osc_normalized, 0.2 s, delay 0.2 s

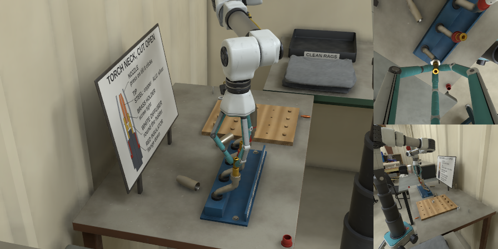R 468 30 169, 0 0 -100, -92 38 0, 10, tips 0 -12 198, 10 7 199, -9 3 199. Base. Camera 831 1052 869, -20 -86 -48, -97 24 -2

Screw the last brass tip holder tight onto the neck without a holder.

[0.001, 0.004, 0.000, 0.008, -0.009, -0.724, 1.00, 0.000, 0.000, 0.000, 0.000, 0.000, 0.000, -0.007, -0.006, -0.003, 0.000, 0.000, 0.000]
